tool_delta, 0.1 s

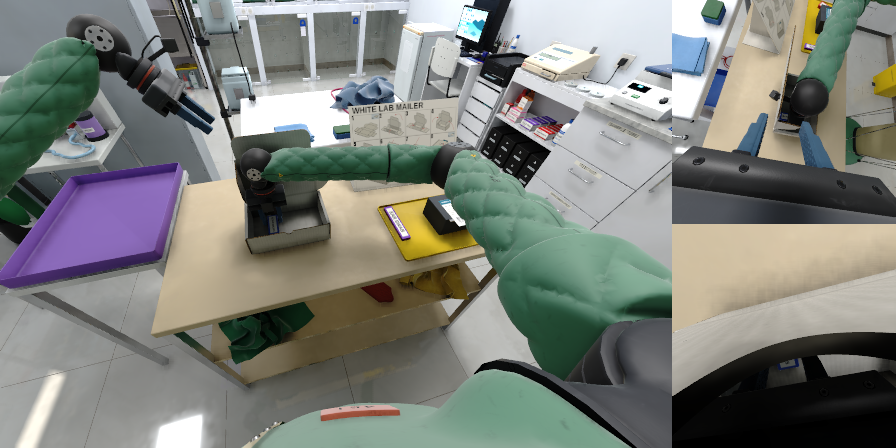R -205 587 554, 0 100 0, 97 0 25, 39. L -312 280 588, 60 79 15, 24 0 -97, 45. Base. Head -14 47. Camera 1443, 0 74 67, 100 0 0

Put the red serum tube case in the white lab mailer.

R499501448500500500500 L500500500500500500500 B500500500
